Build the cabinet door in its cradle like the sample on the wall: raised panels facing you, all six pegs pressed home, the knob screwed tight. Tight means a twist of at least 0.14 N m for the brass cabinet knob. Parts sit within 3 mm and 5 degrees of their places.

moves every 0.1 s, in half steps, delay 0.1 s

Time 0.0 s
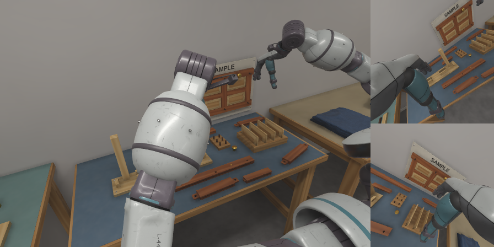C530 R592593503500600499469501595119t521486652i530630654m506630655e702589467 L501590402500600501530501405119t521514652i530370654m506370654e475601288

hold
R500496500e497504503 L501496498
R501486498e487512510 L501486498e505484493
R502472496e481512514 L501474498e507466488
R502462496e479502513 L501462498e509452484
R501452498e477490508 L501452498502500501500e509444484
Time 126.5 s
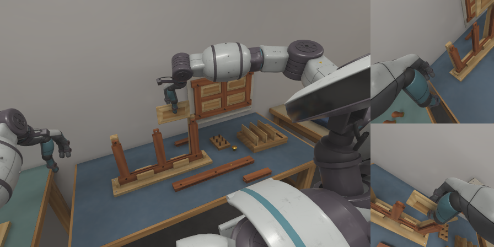C530 R478610480500600499462501592008t522543652i533572654m509571654e604555449 L373618406500600501509501400061t521483653i534401655m509401654e408588275

hold
R498508499499498497500
R496516498500498496500
R496520498500498496500
R497518501e494500499
R498520499
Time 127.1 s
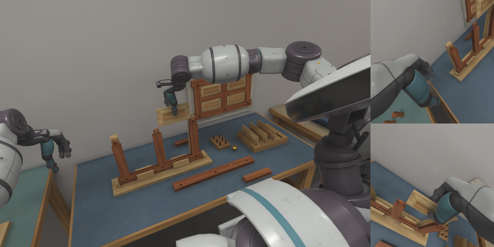C530 R477613479503600499461502592008t522543652i533572654m509571654e602556449 L373618406500600501509501400061t521483653i534401655m509401654e408588275

R500522500
R500526500
R500528500
R500526500
R500522500
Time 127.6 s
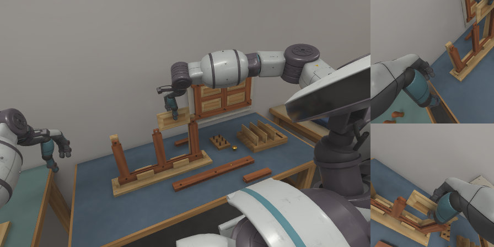C530 R477620479503600499461502592008t522543652i533572654m509571654e602559450 L373618406500600501509501400061t521483653i534401655m509401654e408588275

R500518500
R501516498
R500516500
R500514500
R500510500
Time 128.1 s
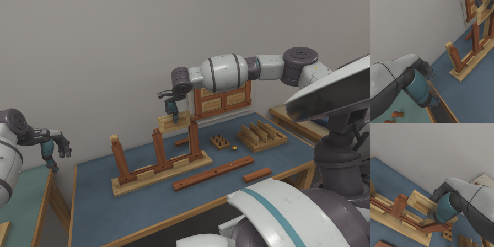C530 R477625479503600499461502592008t522543652i533572654m509571654e602561451 L373618406500600501509501400061t521483653i534401655m509401654e408588275

R500502500
hold
hold
Ri499494498m499492496
R500502500e501494498
R500512500e498498499
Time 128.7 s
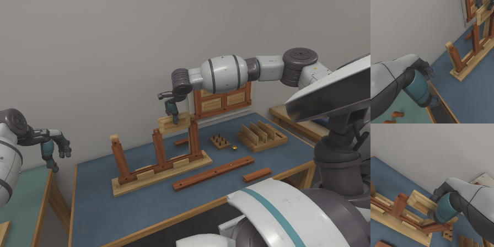C530 R477626479503600499461502592008t522543652i533572654m509571654e602562451 L373618406500600501509501400061t521483653i534401655m509401654e408588275

R500522500
R500532500
R499532502
R500536500
R500540500
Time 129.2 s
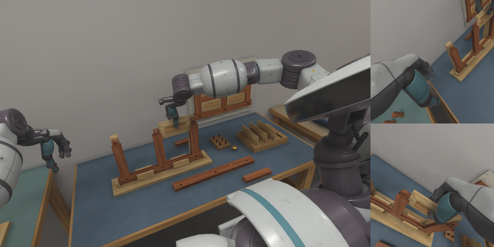C530 R477632480503600499461502592008t522543652i533572654m509571654e602564452 L373618406500600501509501400061t521483653i534401655m509401654e408589275

R500546500e494518504
R500548500e494518504
R499552497e496522504
R500554500e496526504
R500556500e496528504
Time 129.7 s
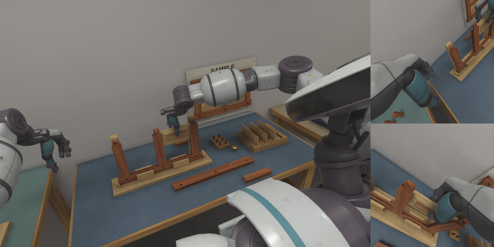C530 R477645479503600499461502592008t522543652i533572654m509571654e601570453 L373618406500600501509501400061t521483653i534401655m509401654e408588275

R500552500e496528504
R499554497e494528504
R500554500e494530504
R500552500e492528503
R501554498e492528503
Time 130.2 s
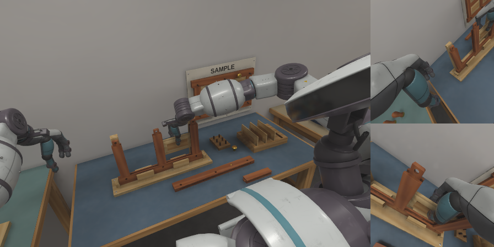C530 R477659479503600498461503592008t522543652i533572654m509571654e599577454 L373618406500600501509501400061t521483653i534401655m509401654e408588275

R500546500
R500544500
R499532502
R500522500
R500518500
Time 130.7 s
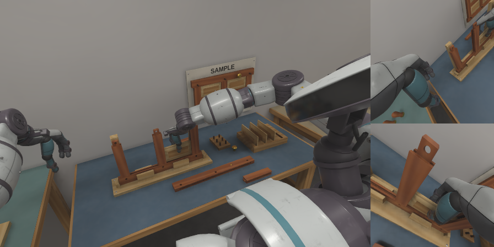C530 R477670479503600498461503592008t522543652i533572654m509571654e598584454 L373618406500600501509501400061t521483653i534401655m509401654e408589275

R500514500
R500510500
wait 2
Rt501507498i500497499m499496498
Rt499500500i500499500m500499500
Rt500499500i500501500m500501500
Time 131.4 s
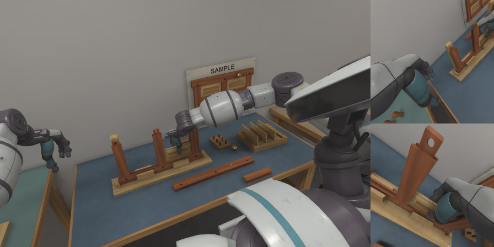C530 R477672479503600499461502592009t522542653i533572654m509571654e598586454 L373618405500600501509501400061t521483653i534401655m509401654e408589275

hold
Rt500500499i500502500m500501500
Rt500499500m500501500
Rt500495500i500505500m500506500
Rt500492500i500507500m500510500
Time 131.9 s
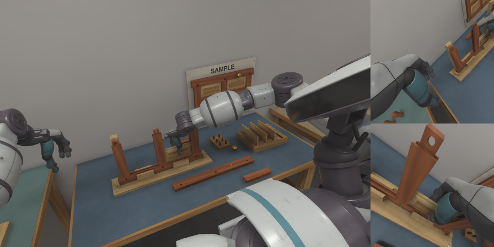C530 R477672479503600499461502592013t521540653i533574654m509573654e598586454 L373618406500600501509501400061t521483653i534401655m509401654e408589275

Rt500494500m500508500
Rt500498500i500504500
R500484500e503486499
R500456500e505470498
R504432493500502500500e508458497
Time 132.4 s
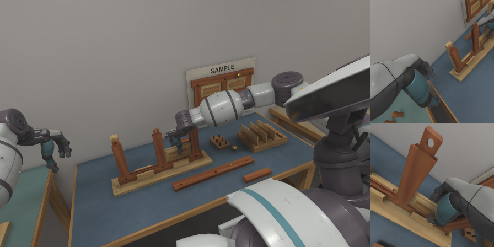C530 R477670479503600499461502592027t521534653i533582654m509582654e598585454 L373618406500600501509501400061t521483653i534401655m509401654e408589275

R511428474500508500500e513458497
R523440445500516500500e511458496
R537466409500526500500e504464496
R560484403500536500500e513468497
R590494424498546499500e530478502
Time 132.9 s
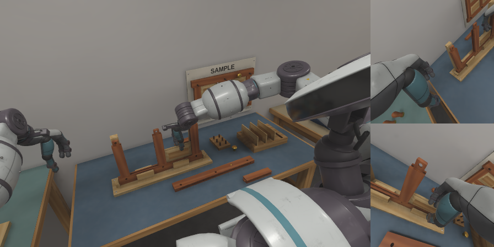C530 R483656466501600499474501597027t521534653i533582654m509582654e601575454 L373618406500600501508501400061t521483653i534401655m509401654e408588275

R611492475499548497500e553484506
R619498526499544497500e570494508
R621502563499540497500e583498508
R621504576499538497500e587500505
R617502579501536498500e582502501
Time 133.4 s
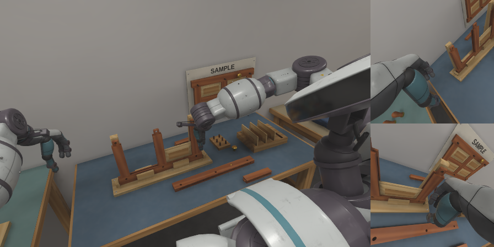C530 R511655467501600499512501599027t521534653i533582654m509582654e616572455 L373618406500600501508501400061t521483653i534401655m509401654e408589275

R614502577501536498500e581502498
R616500576501538498500e582506496
R616500576501538498500e577506494
R616502576501536498500e576504491
R614502575501536498500e568504489
